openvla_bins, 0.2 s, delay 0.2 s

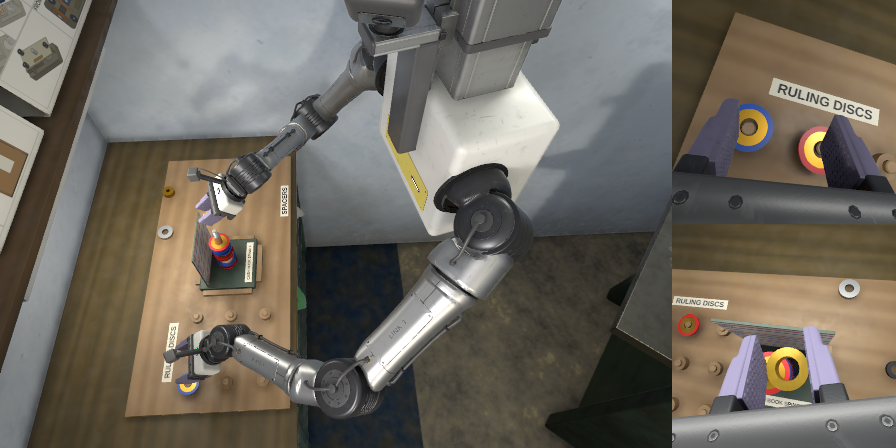R -323 -26 1142, -73 53 44, -31 -82 48, 33. L -364 337 1108, -75 45 49, -18 -85 50, 69. Base. Camera 2068, -1 -51 -86

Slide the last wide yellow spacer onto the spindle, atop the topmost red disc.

130 133 125 128 128 128 74 127 135 131 129 128 127 187 128 128 128
